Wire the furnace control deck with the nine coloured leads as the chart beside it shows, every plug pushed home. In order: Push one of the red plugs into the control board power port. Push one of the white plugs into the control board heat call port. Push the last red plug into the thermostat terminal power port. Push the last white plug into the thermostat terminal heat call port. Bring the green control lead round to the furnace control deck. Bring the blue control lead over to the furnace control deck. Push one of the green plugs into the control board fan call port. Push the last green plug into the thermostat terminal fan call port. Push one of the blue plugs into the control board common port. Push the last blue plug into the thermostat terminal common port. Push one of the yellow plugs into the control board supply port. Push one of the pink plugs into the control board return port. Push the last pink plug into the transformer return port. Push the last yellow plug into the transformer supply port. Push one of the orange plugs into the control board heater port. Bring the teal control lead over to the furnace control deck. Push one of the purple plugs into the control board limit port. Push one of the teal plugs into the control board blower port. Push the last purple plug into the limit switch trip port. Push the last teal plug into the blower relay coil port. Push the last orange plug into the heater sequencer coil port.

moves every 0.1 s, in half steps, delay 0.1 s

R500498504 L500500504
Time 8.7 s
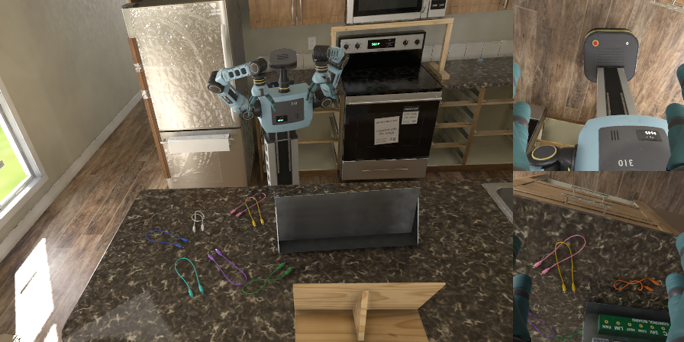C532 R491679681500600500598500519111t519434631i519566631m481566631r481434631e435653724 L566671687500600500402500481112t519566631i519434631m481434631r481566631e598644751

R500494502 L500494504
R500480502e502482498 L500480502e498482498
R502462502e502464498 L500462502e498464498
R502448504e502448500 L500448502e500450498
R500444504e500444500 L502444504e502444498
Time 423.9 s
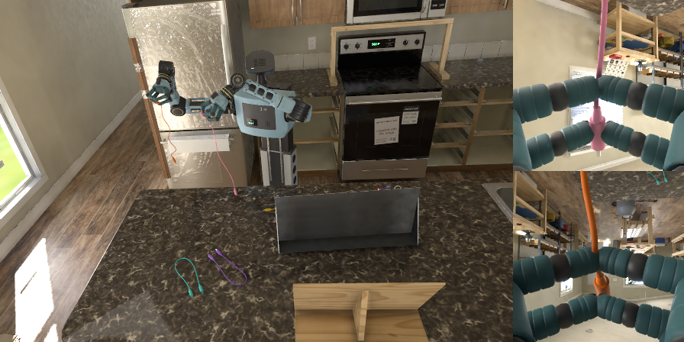C532 R365660676485558420598500482000t519496608i519505608m481504605r481494605e370695756 L429658620429557459550500413000t519505609i519494607m481490607r481510607e534666642

hold
hold
hold
hold
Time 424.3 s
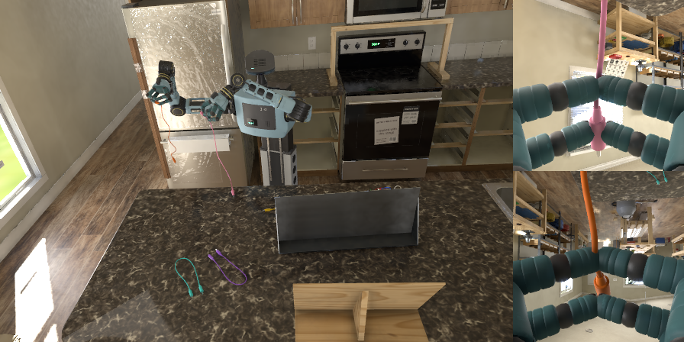C532 R365660676485558420598500482000t519496608i519505608m481504605r481494605e370695756 L429658620429557459550500414000t519505609i519494607m481490607r481510607e534666642

hold
hold
hold
hold
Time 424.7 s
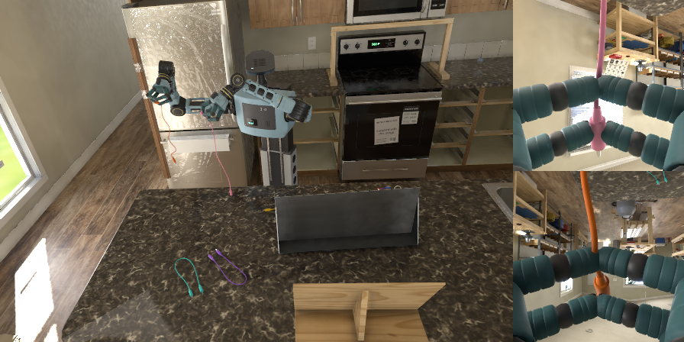C532 R365660676485558420598500482000t519496608i519505608m481504605r481494605e370695756 L429658620429557459550500414000t519505609i519494607m481490607r481510607e534666642

hold
hold
hold
hold
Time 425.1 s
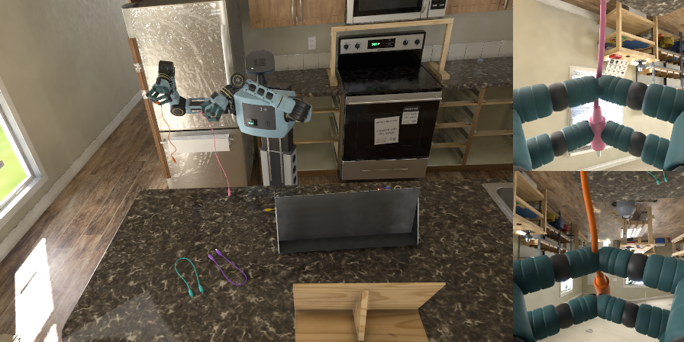C532 R365660676485558420598500482000t519496608i519505608m481504605r481494605e370695756 L429658620429557459550500413000t519505609i519494607m481490607r481510607e534666642

hold
hold
hold
hold
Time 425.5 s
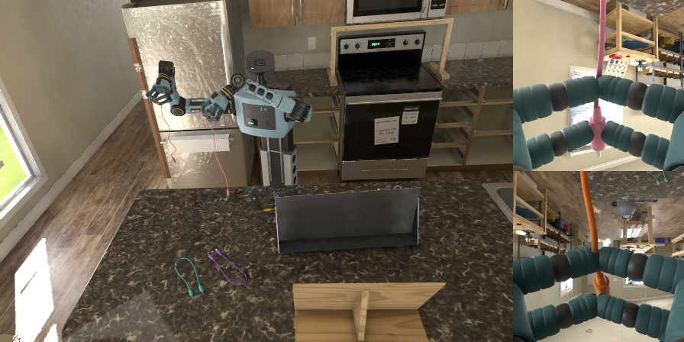C532 R365660676485558420598500482000t519496608i519505608m481504605r481494605e370695756 L429658620429557459550500414000t519505609i519494607m481490607r481510607e534666642

hold
hold
hold
hold
